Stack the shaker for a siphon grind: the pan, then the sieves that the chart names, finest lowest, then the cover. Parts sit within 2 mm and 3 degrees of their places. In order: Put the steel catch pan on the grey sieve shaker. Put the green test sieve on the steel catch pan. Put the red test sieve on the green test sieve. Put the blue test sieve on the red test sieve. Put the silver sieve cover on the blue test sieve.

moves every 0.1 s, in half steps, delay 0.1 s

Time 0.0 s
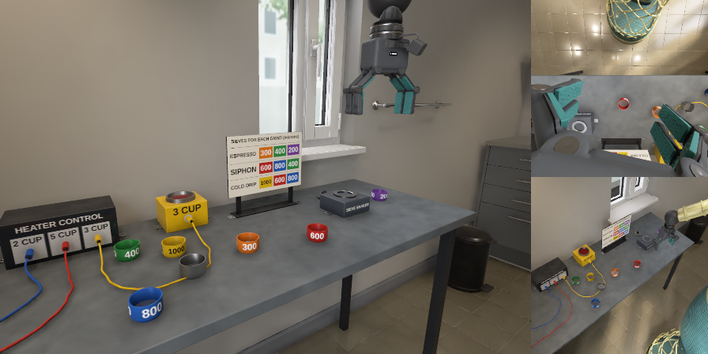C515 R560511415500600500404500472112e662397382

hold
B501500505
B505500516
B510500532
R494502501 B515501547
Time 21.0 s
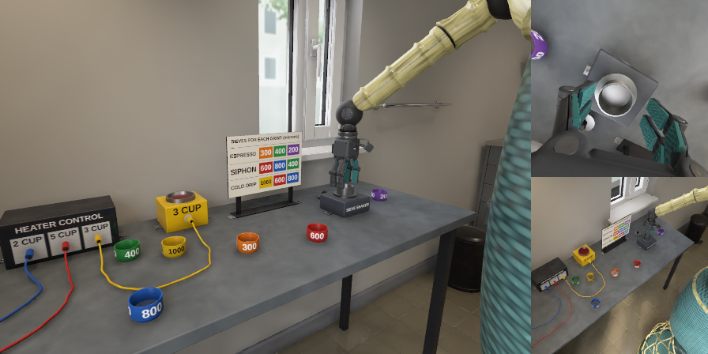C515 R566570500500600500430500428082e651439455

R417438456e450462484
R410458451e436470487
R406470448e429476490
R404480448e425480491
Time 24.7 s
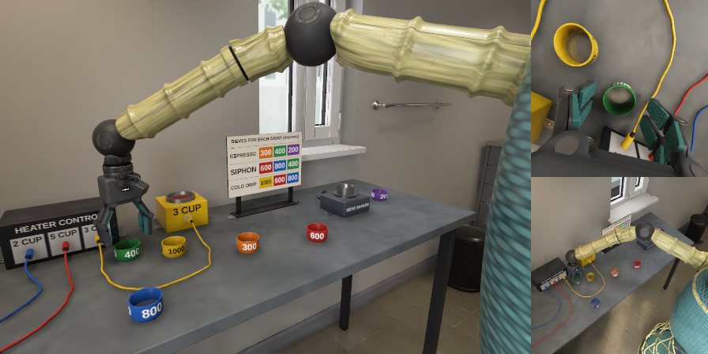C515 R414583417500600500431500428082e523472411

hold
R500500502
hold
hold
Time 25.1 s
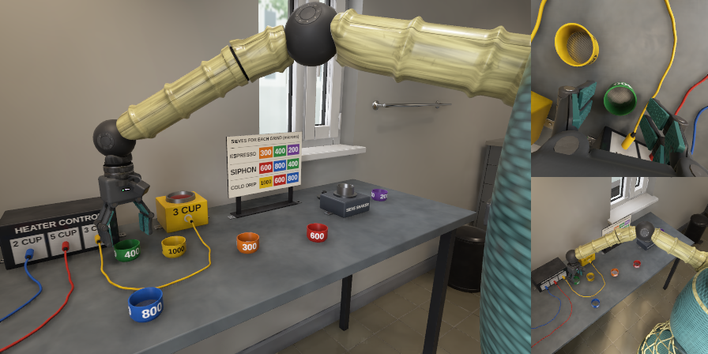C515 R414583418500600500431500428082e523472411

R500518498
R497536496
R497542496
R498532500
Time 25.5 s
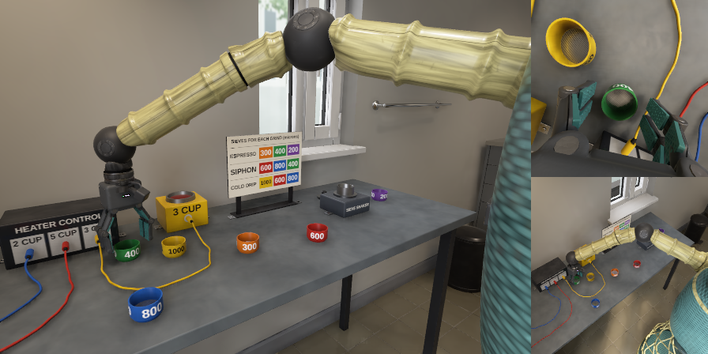C515 R414588417500600500431500428082e522474411

R500520500
R502512500
R500508498
hold
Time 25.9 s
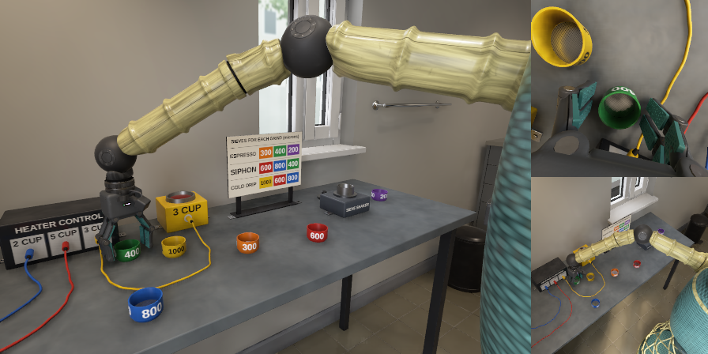C515 R414592417500600500431500428082e521478411

hold
R502498500500500500460
R502498500500500500460
R500498500500500500460
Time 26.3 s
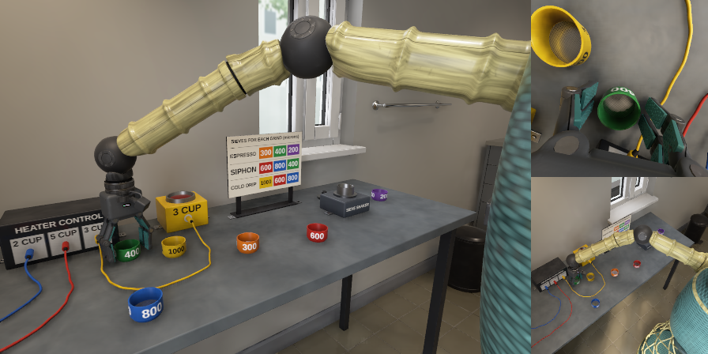C515 R414592417500600500431500428068e521478411

R500500500500500500460
R500496500500500500490
R504474501500500500490e509482506
R511448506500500500490e521460512
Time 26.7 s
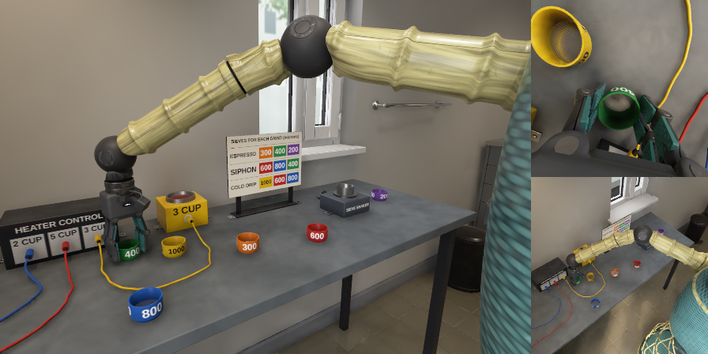C515 R414591417500600500431500428056e521478411

R529424514e533436522
R548414525
R566418535
R578430543
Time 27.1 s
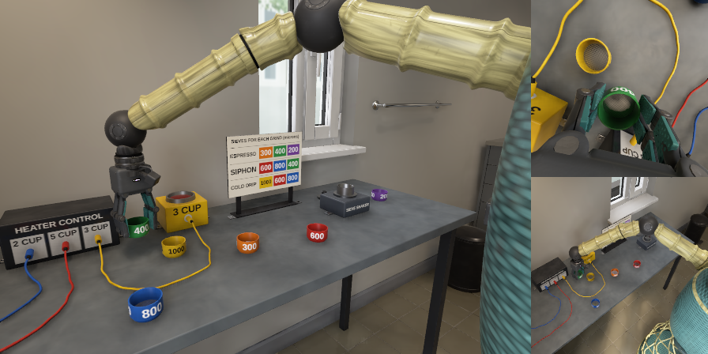C515 R421576421499600500431500428056e527465415

R587444548e575428546
R590454549e579436547
R594462550e579444545
R596466552e580446541
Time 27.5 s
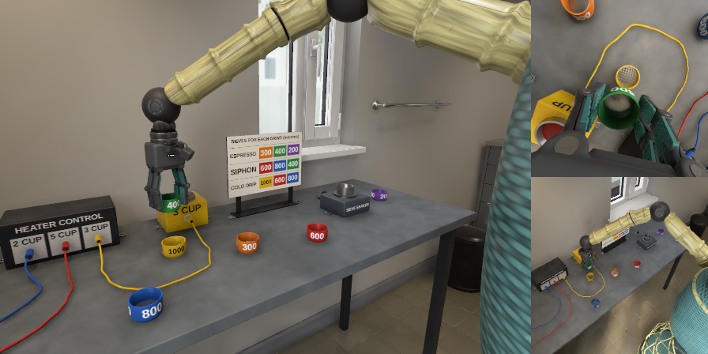C515 R440564431499600500431500428056e543448424

R597472554e581452539
R597476556e583458538
R599480553e585464536
R599482553e584466534
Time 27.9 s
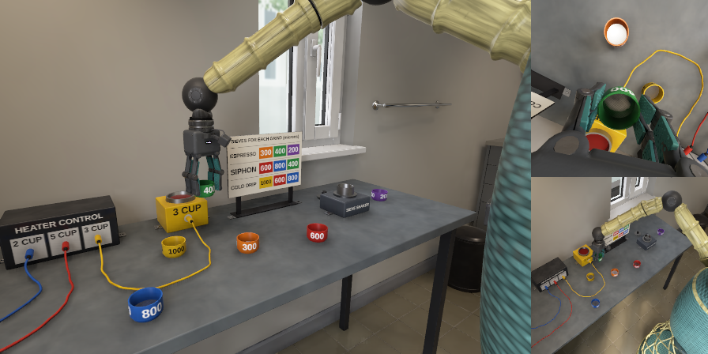C515 R460558442499600500431500428056e561438432

R599486553e584470532
R599488553e586474531
R599492555e586480529
R599492555e585482526
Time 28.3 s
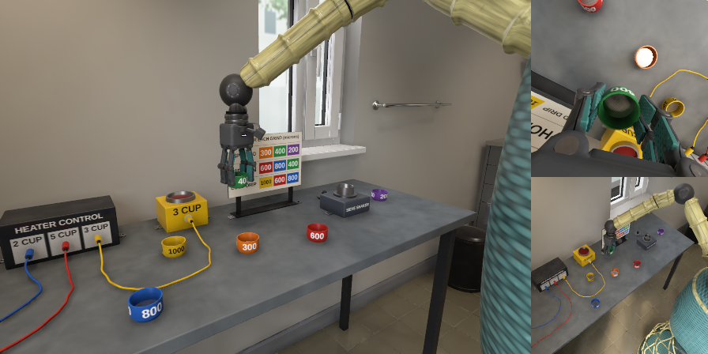C515 R482555454499600500430500428056e579431439

R599494553e587486525
R596494552e586490523
R599498553e586494521
R599500553e586496519
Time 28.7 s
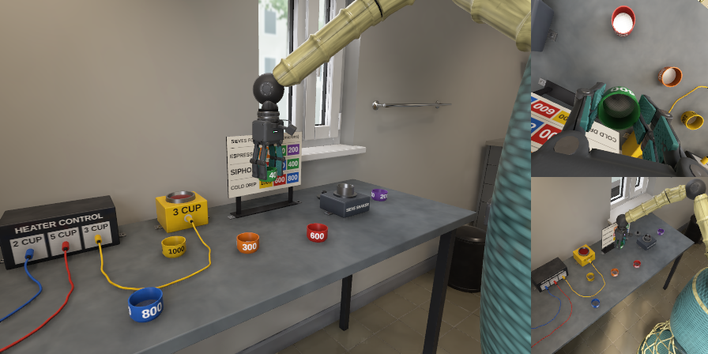C515 R503554465500600500431500428056e598428445

R599502553e585498517
R599504553e585502515
R597506554e584506513
R597506554e584508511
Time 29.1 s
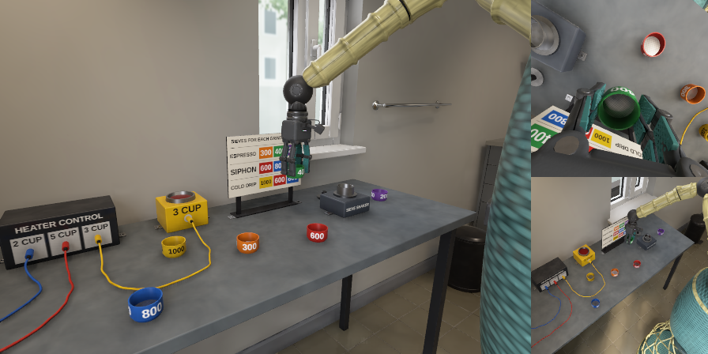C515 R525555477500600500431500428056e618428449

R597508554e582510510
R599512553e582512510
R596516552e579516508
R596518552e577520507
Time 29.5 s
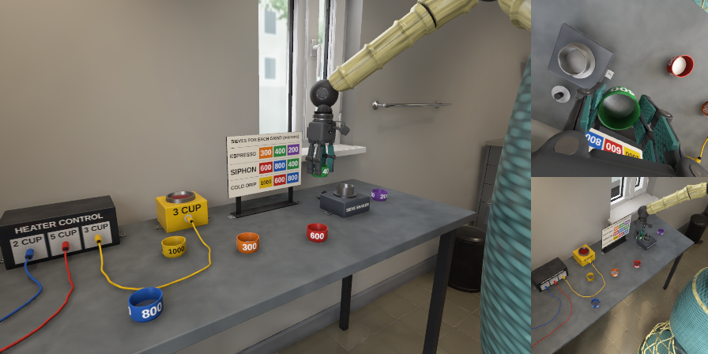C515 R546557489500600500431500428056e636430451

R594522550e573524506
R587528548e564526505
R564532536
R539532523
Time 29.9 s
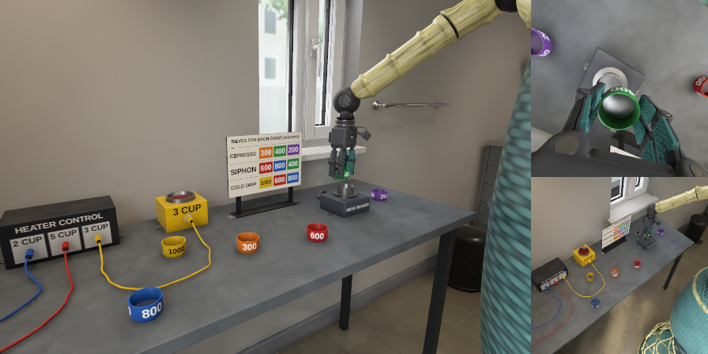C515 R565563499499600500431499428056e652436453

R518520509
hold
hold
hold
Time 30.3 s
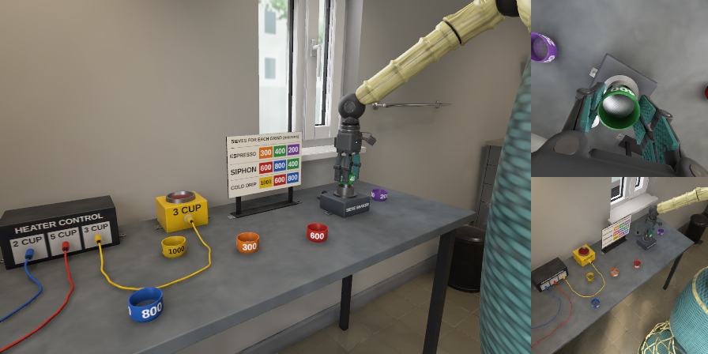C515 R569566501500600500431500428056e655438453

hold
hold
R498498498
hold
hold
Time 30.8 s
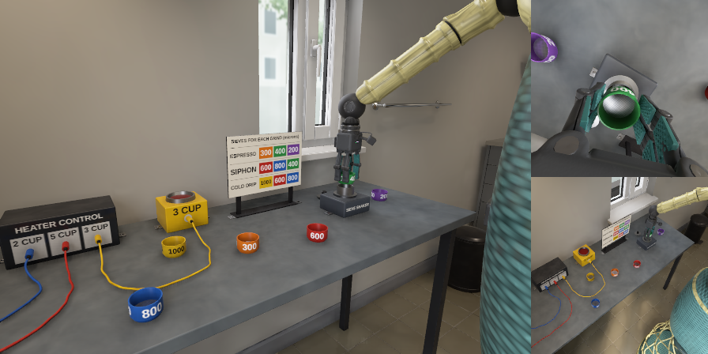C515 R569566501500600500430500428056e655438453

hold
R500510498
R499522496
R500524498
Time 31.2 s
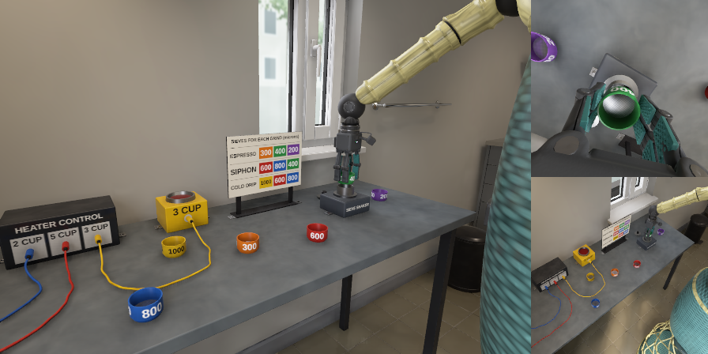C515 R569567501500600500430500428056e654438454

R500518500
hold
R500500498
hold
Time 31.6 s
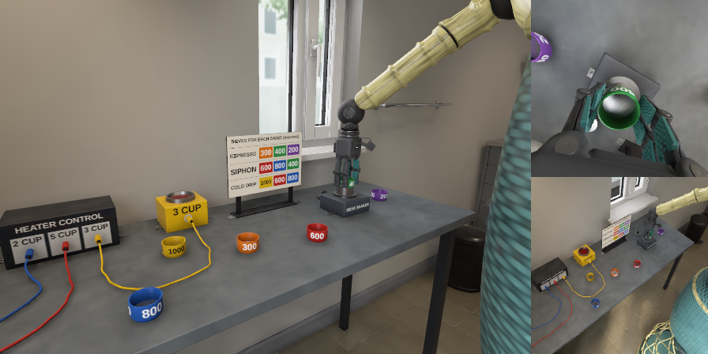C515 R569571501500600500430500428056e653440455

hold
R500500498500500500526
hold
hold
hold
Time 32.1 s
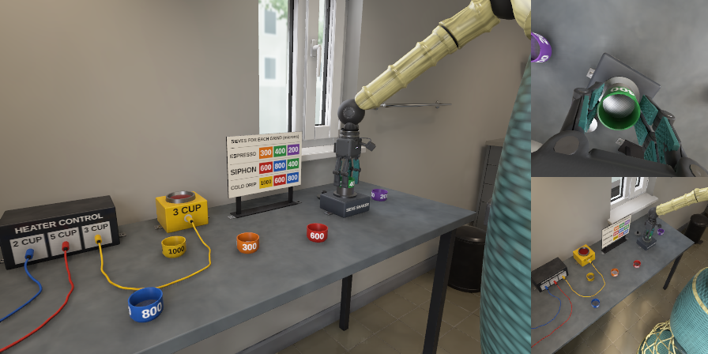C515 R569571501500600500430500428070e653440455

R500494500
R500474498e513494493
R496450493e520484486
R488428480e518468476
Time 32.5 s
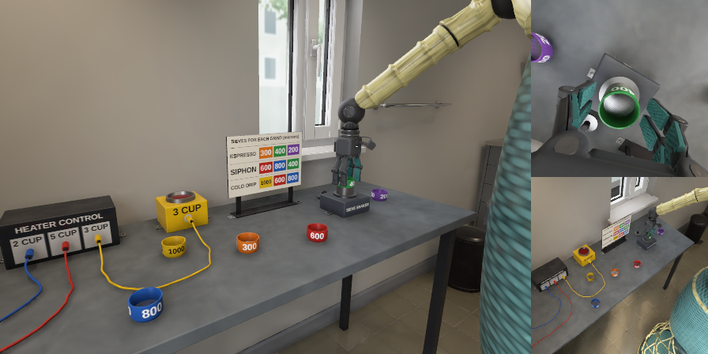C515 R569569501500600500430500428082e654439454

R478420464e510458471
R466434442e496458472
R456458425
R450488416
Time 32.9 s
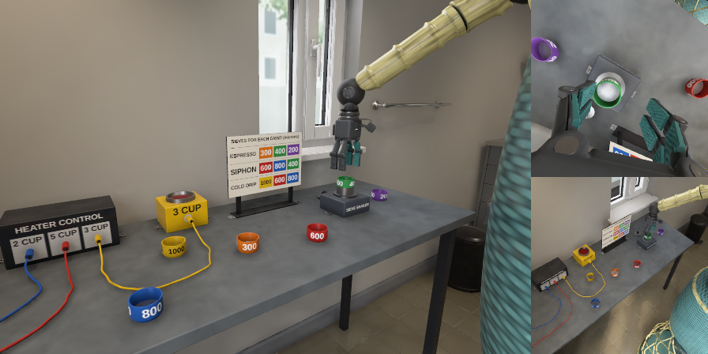C515 R565554493500600500430500428082e656431448

R447510413e453472489
R449526410e446482497
R449536412e438486498
R452546414e428488498
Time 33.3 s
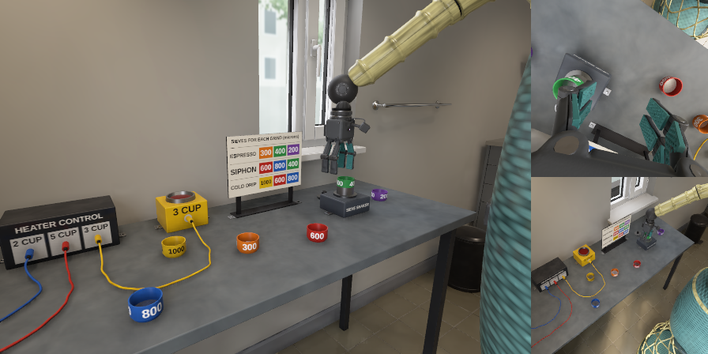C515 R554555475500600500430501428082e646424445

R451552418e420492500
R451556420e414498499
R456560423e410502498
R459566429e406508499
